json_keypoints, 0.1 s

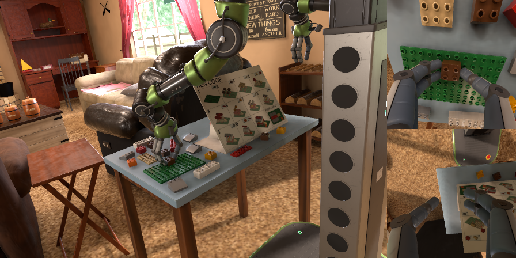R 218 -280 291, -1 0 -100, 0 100 0, 43, tips 0 -31 145, 12 29 147, -12 29 147. L 397 345 27, 2 6 -100, -7 -100 -6, 30, tips 0 23 144, 12 -25 147, -12 -25 146. Base. Camera -417 860 462, 74 -59 -33, -65 -75 -13
{"right": {"points": [219.1, -280.5, 410.8, 218.5, -311.8, 290.7, 218.3, -248.9, 290.8], "thumb": [0.0, -30.7, 145.3], "index": [11.5, 29.3, 146.6], "middle": [-11.5, 29.3, 146.6]}, "left": {"points": [395.5, 338.8, 146.9, 395.7, 320.4, 25.7, 399.0, 370.5, 28.5], "thumb": [0.0, 22.6, 143.7], "index": [11.5, -24.8, 146.6], "middle": [-11.5, -24.8, 146.5]}, "base": [0.0, 0.0, 0.000]}

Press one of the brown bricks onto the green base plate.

{"right": {"points": [218.8, -280.4, 410.7, 218.4, -311.9, 290.7, 218.3, -248.6, 290.8], "thumb": [0.0, -30.9, 145.4], "index": [11.5, 29.6, 146.7], "middle": [-11.5, 29.7, 146.7]}, "left": {"points": [394.2, 339.0, 151.9, 395.5, 320.6, 30.7, 398.7, 370.7, 33.6], "thumb": [0.0, 22.6, 143.6], "index": [11.5, -24.9, 146.5], "middle": [-11.5, -24.9, 146.4]}}
